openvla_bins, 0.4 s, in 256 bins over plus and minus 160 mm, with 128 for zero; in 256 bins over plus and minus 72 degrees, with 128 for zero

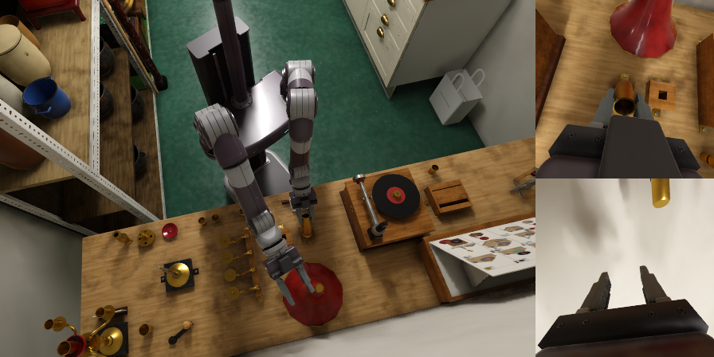R 88 313 847, 48 88 -3, 85 -46 24, 52. L 151 159 1224, 17 88 45, -98 21 -4, 37. Base. Camera 1289, -5 -40 -92

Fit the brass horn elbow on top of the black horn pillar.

128 128 128 128 128 128 142 127 112 91 128 127 128 71 128 128 128
